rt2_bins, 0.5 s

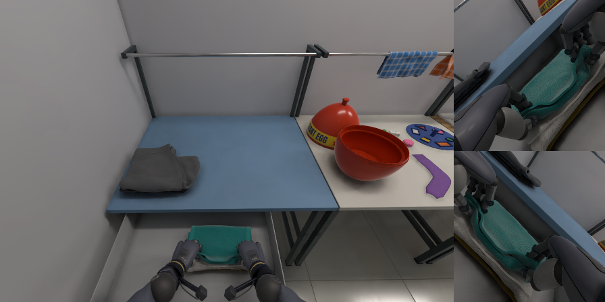R 408 -59 705, 24 7 -97, 94 25 25, 3, tips 18 41 123, 23 60 126, 4 57 126, -13 51 122, -28 53 109. L 411 113 705, 24 -7 -97, -93 28 -25, 2, tips 18 -42 122, 21 -60 126, 5 -58 125, -12 -53 122, -28 -54 109. Base. Head 0 42. Camera 133 0 1478, 74 0 -67, 0 -100 0

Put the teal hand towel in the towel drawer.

0 120 126 128 126 138 128 183 125 97 136 128 148 132 127 143 130 128 138 128 128 138 128 121 130 128 131 138 128 182 125 157 136 129 109 132 127 114 130 128 117 127 128 118 128 128 128 128 128 128
